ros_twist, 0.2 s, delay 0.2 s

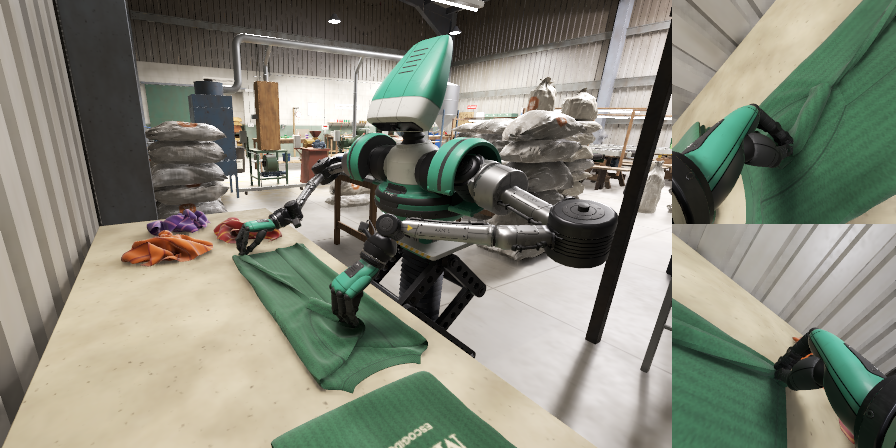R 513 -279 853, 50 -1 -86, 86 0 50, 0, tips 15 40 125, 22 51 126, 5 50 125, -12 47 122, -28 49 109. L 399 221 855, -9 1 -100, -99 13 9, 0, tips 15 -41 124, 22 -52 126, 8 -51 126, -12 -47 122, -28 -49 109. Base. Camera 742 776 1268, -46 -84 -29, -88 48 1

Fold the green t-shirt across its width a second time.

right_twist: {linear: {x: 0.006, y: -0.001, z: -0.002}, angular: {x: 0.00, y: 0.00, z: 0.00}}
right_gripper: {position: 0.000}
right_thumb: {thumb_x: 0.000, thumb_y: 0.000, thumb_z: 0.000}
right_index: {index_x: 0.000, index_y: 0.000, index_z: 0.000}
right_middle: {middle_x: 0.000, middle_y: 0.000, middle_z: 0.000}
right_ring: {ring_x: 0.000, ring_y: 0.000, ring_z: 0.000}
right_little: {little_x: 0.000, little_y: 0.000, little_z: 0.000}
left_twist: {linear: {x: 0.004, y: 0.000, z: -0.004}, angular: {x: 0.00, y: 0.00, z: 0.00}}
left_gripper: {position: 0.000}
left_thumb: {thumb_x: 0.000, thumb_y: 0.000, thumb_z: 0.000}
left_index: {index_x: 0.000, index_y: 0.000, index_z: 0.000}
left_middle: {middle_x: 0.000, middle_y: 0.000, middle_z: 0.000}
left_ring: {ring_x: 0.000, ring_y: 0.000, ring_z: 0.000}
left_little: {little_x: 0.000, little_y: 0.000, little_z: 0.000}
cmd_vel: {linear: {x: 0.000, y: 0.000}, angular: {z: 0.00}}
